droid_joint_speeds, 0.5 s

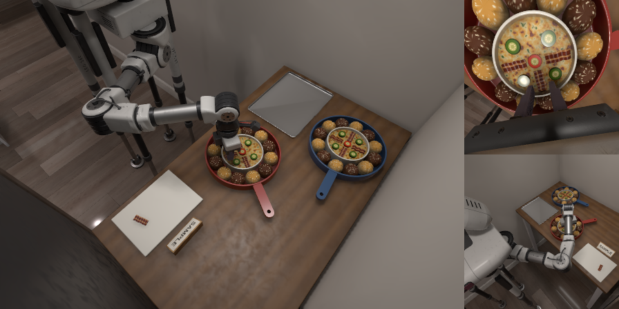R joints 67 95 -80 111 -82 97 -15, 689 -89 59, 1 -1 -100, 86 -50 1, 30. Torso joints 574. Camera 1032 -456 830, -36 40 -84, 75 66 0

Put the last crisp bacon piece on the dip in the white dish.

[0.31, 0.09, 0.03, -0.12, 0.08, 0.02, -0.02, 0.73, 0.001]
